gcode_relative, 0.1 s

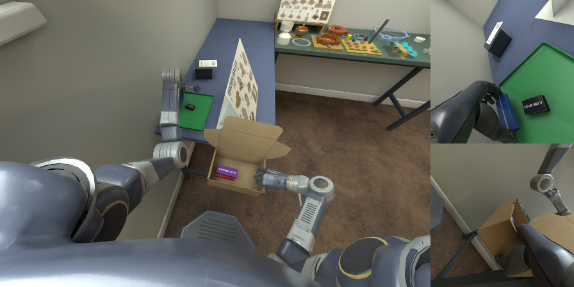R 356 -147 704, 40 27 -88, -13 96 24, 2, tips 18 39 122, 23 57 126, 4 56 127, -14 56 122, -27 61 109. L 677 333 827, -3 27 -96, -100 -10 0, 76, tips 15 2 125, 21 -89 126, 4 -91 126, -12 -86 122, -28 -88 109. Base. Head 12 57. Camera 102 14 1357, 53 11 -84, 20 -98 0

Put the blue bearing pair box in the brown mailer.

T1 G91 G1 X0.0 Y0.0 Z0.0 A0.0 B0.0 C0.0 S0.0
T2 G91 G1 X0.1 Y0.0 Z2.1 A0.0 B0.0 C0.0 S62.0
